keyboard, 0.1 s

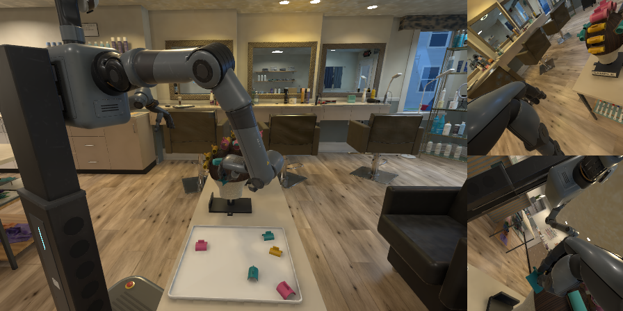R -37 341 807, -32 74 59, -82 -53 23, 0, tips 17 37 123, 24 54 124, 6 51 124, -14 43 56. L -394 236 1266, 0 100 0, -51 0 -86, 96, tips 17 13 122, 29 -106 123, 6 -107 125, -18 -107 121. Base. Camera 568, 0 30 95, 100 1 0

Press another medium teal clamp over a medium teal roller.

R> d7 r6 w1 i1 e3 j2
